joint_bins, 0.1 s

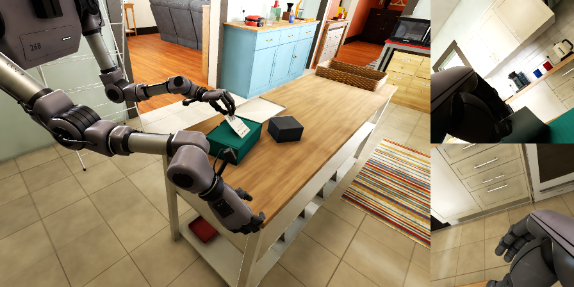R joints 44 1 52 8 -52 73, 767 -241 120, 43 66 -62, 59 -72 -36, 34, tips 15 22 124, 23 72 125, 5 72 125, -13 72 122, -33 73 109. L joints 8 1 101 43 -28 -40, 632 192 146, 72 -25 -65, -61 21 -76, 0, tips 15 -43 123, 21 -54 124, 5 -55 125, -11 -50 121, -29 -52 109. Torso joints 439. Base. Camera 728 -640 592, -14 80 -58, 98 21 5

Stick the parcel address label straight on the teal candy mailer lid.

128 128 128 128 128 128 90 128 128 128 128 128 128 128 128 128 128 128 128 128 128 128 125 130 126 136 132 121 0 128 128 128 128 128 128 128 128 128 128 128 128 128 128 128 128 128 128 128
